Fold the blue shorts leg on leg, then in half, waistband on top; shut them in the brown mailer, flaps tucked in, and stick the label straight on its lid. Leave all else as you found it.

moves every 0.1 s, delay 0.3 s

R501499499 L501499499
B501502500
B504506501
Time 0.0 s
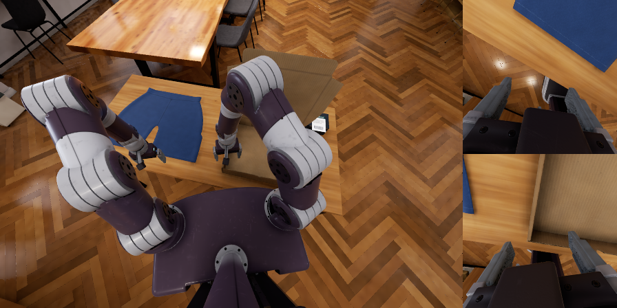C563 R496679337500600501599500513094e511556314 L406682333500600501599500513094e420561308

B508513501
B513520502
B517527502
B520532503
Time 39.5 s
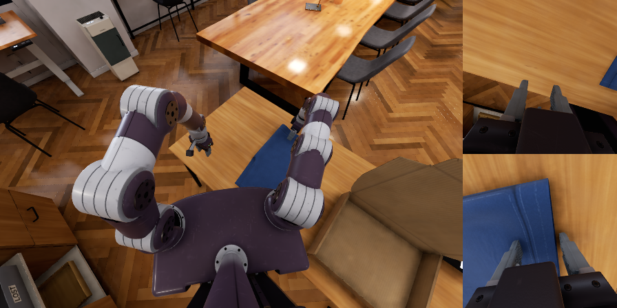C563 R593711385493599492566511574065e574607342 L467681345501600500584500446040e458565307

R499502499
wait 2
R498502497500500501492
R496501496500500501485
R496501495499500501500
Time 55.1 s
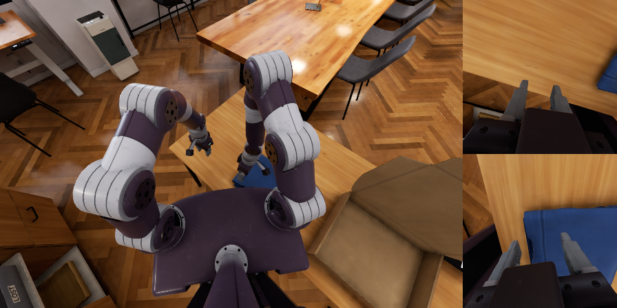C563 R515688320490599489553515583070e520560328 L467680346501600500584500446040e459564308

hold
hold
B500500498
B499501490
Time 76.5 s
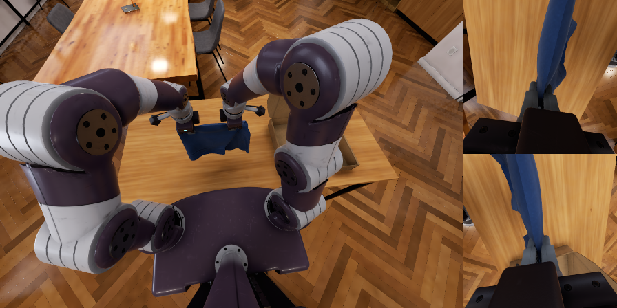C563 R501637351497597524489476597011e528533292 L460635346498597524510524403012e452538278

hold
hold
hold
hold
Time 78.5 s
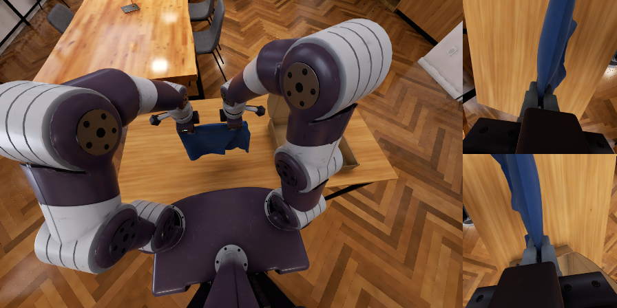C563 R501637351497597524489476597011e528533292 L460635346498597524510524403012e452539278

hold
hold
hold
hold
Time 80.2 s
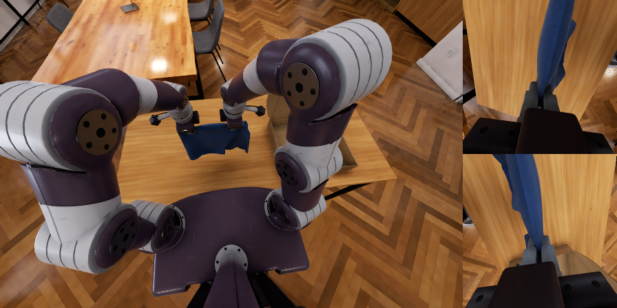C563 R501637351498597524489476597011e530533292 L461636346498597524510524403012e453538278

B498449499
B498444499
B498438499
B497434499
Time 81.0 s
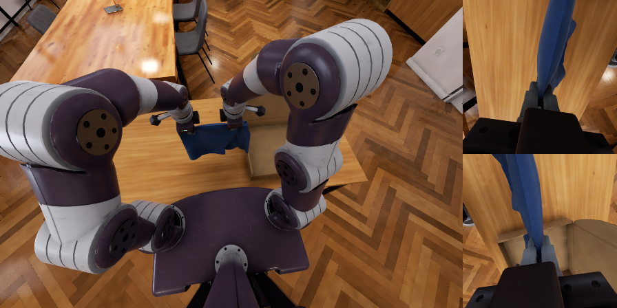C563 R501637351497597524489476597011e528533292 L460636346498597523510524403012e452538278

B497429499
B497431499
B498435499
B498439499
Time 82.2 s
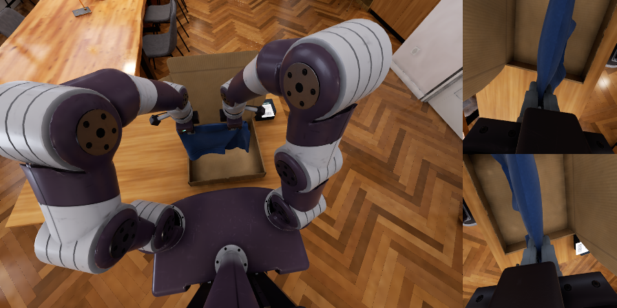C563 R500637351497597524489476597011e527533292 L460635346497597524510524403012e450538278

hold
hold
hold
hold
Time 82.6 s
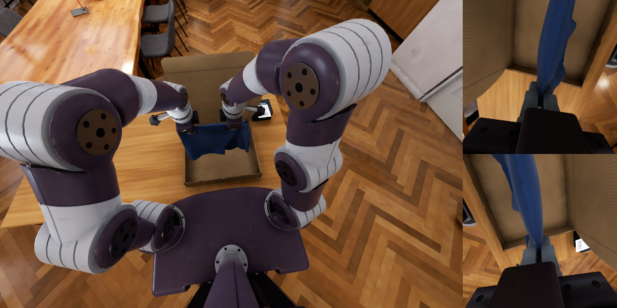C563 R500637351497597524489476597011e528533292 L460636346498597523510524403012e451538278

R501499499500500500500 L501499499
hold
R500499499
hold
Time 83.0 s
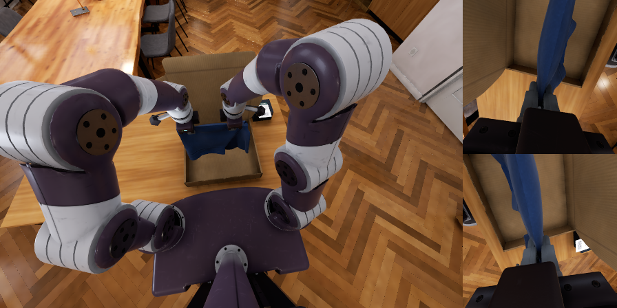C563 R500637351497597523489476597011e528533292 L460636346498597524510524403012e451539278

hold
hold
hold
hold
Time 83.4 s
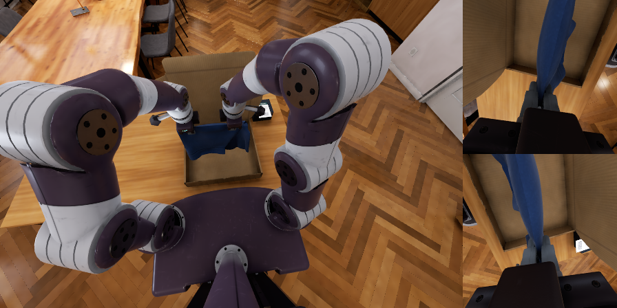C563 R501637351497597523489477597011e528533292 L460636346498597523510524403012e452539278

hold
hold
hold
hold
hold
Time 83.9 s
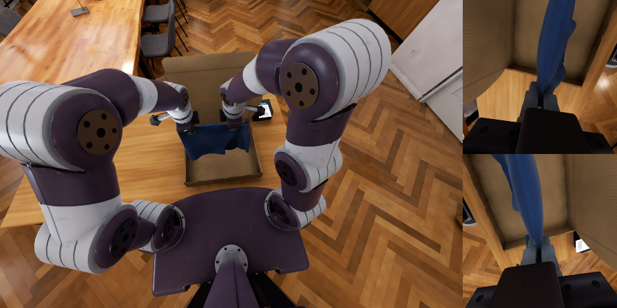C563 R500637351497597523489477597011e528533292 L460636346498597523510524403012e452539278

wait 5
R501499498 L500499498
R501501495 L500500495500500500500
R501503492500500500500 L500502491
R501506487 L500506486499499500500e500496497
R501509482499500500500e498498500 L499509481e500494498
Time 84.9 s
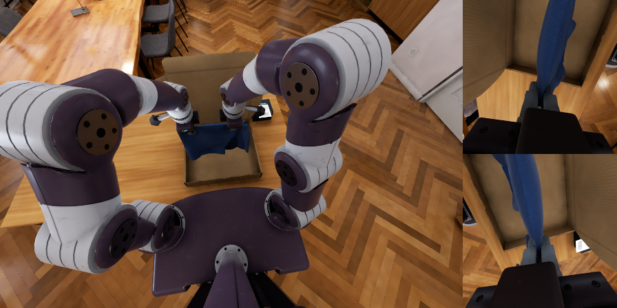C563 R501637350497597523489477597011e528533292 L460636346498597523510524403012e452538277

R501512480e499501497 L499511479499499500500e500494498
R501513481499499500500e498504497 L499513479e501497499
R501514485499499499500e497503501 L499514483499500500500e501499503
R501515489e495503506 L499514488499500500500
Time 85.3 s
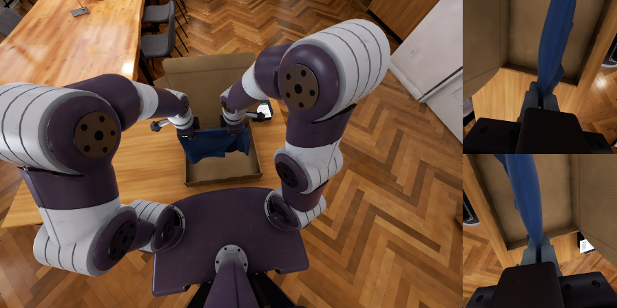C563 R500641345497597522489478597011e527533292 L460640340498597522511522403012e452537277

R501516494e494505509 L499516494
R501517498e492507511 L499517498
R502519500500500500500e491508514 L500518499
R502520500 L500519499
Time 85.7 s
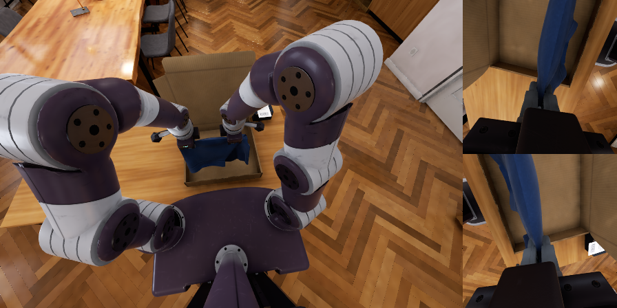C563 R500647340497598521488479597011e525534294 L460645335498598521512521403012e452537279

R501519501 L499519499
R501517502 L499518500
R501516504 L499516503
R501514507 L498514506
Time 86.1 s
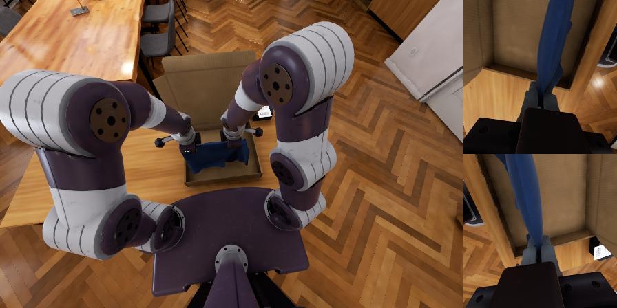C563 R500655339497598520488479597011e520538300 L460653335498598521512521403012e454540285

R500512511 L497512511499499500500
R499511515499500499500 L497512514
R498510519 L497511518499500500500
R498511521499501500500 L496511520
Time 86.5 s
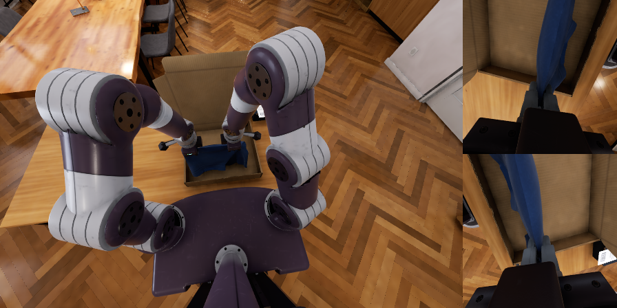C563 R500662342497598520488480597011e517542307 L460660337498598520512520403012e455544292

R498511520499501500500 L496511520499500500500
R499512519499500500500 L497512518
R498513518499500499500 L497514517499500500500
R498515518498500499500 L497516517498500500500
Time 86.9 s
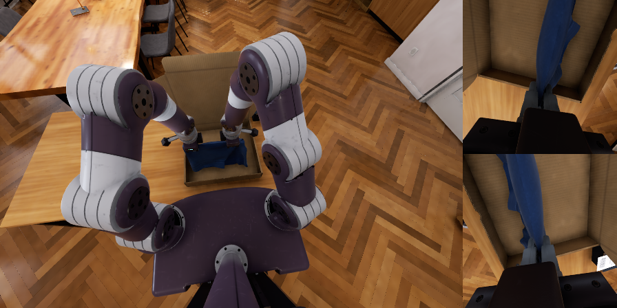C563 R499667348497598518488481598011e516546312 L459665344498598518512518402012e455548299

R498516517498500500500 L497517517498500500500
R498518517498500500500 L498518516498500500500
R499519516497500500500 L498518516498500500500
R498518515497500500500 L498518515497500500500
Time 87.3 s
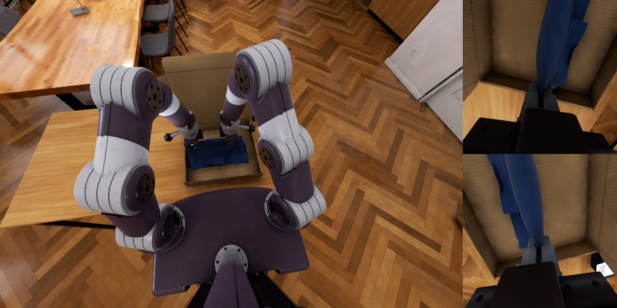C563 R498674357498599515488485598011e514555321 L458673352498599515512515402012e454557310

R498518514497500500500 L498519513497500500500
R499519512497500500500 L498519511497500499500
R499519510497500500500 L498519510497500499500
R499520509497500499500 L498520509497500500500
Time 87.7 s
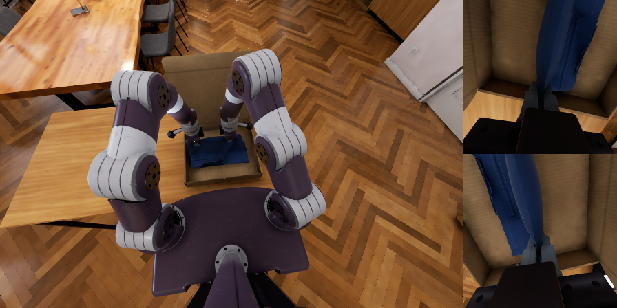C563 R497682364498599511488489599011e512564329 L457681359498599510512510401011e454565318

R499521509496500499500 L499522509496500500500
R499522509496500500500 L499522508496500499500
R499522508495500500500 L499522507496500499500
R499521507496500499500 L499521507496500499500
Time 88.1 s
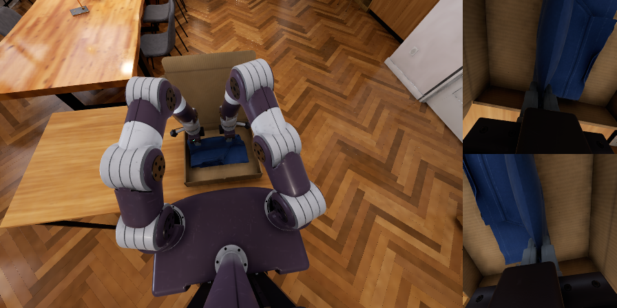C563 R497691369499600505488495599011e511573334 L456690364499600505512505401011e454575324

R499519506496500499500 L499519506496500500500
R499516505497500500500 L499516504496499500500
R500512503497500500500 L500512502
R500509501 L500509500498500500500
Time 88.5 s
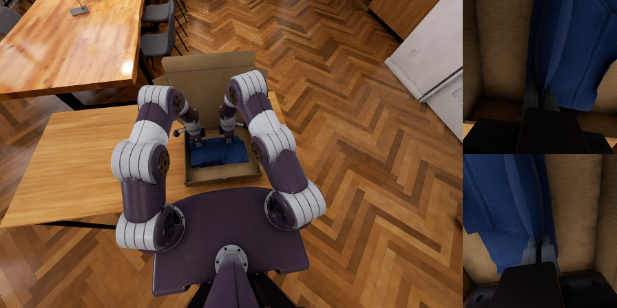C563 R496701372500600499488502599011e511584339 L456699367500600498512498401011e453585329

L499507499
R502506497
L500504499500500500500
hold
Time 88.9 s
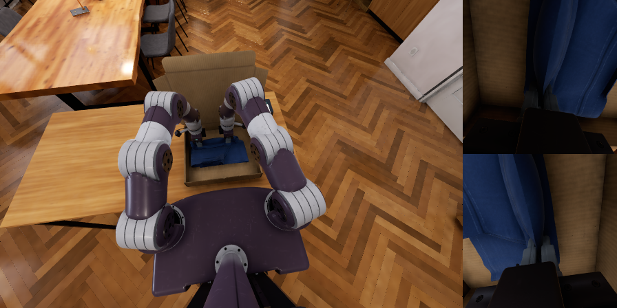C563 R496704375500600496488504599011e511588341 L456703369500600495512495401011e453589331

hold
R502499496 L500499497
R503493495500500499500 L500493496501500500500
R503485493 L501485495502500501500
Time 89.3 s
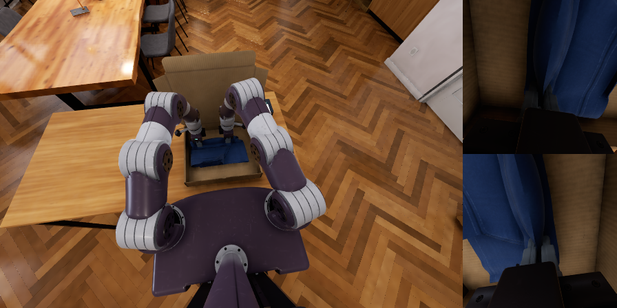C563 R496704375500600496488504599011e511588341 L456703370501600495512495401012e453590332

R502477493502500500500 L501477494502500501500
R502472492503500500500 L501472492503500501500
R502470490503500500500 L501470491503500500500
R503469487503500500500 L502469487503500500500
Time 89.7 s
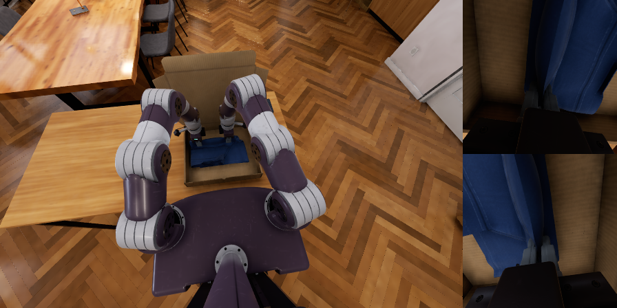C563 R496698372500600498488502599011e511581338 L456697367500600497512497401011e453583328

R505469483504500501500 L504468482504500501500
R507468476505500501500 L506467476505501501500
R508466471505500500500 L507465471505501501500
R508467469505500500500 L506467470505500501500
